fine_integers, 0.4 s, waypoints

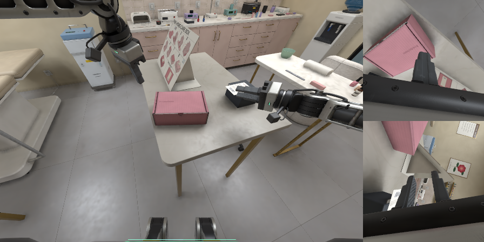R 524 -226 142, 61 77 -21, -23 42 88, 30. L 514 145 202, 14 -14 -98, 71 70 0, 0. Base. Head 0 49. Camera 118 0 433, 66 0 -75, 0 -100 0
52357,-22628,14230,2189,20181,13896,2958,51419,14535,20200,11383,27282,-1081,0,0,0,0,12,8498

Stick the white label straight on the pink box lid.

53299,-25075,11844,7170,17443,14231,2958,51444,14534,20162,11389,27279,-1082,15,-16,-4,1,10,8494
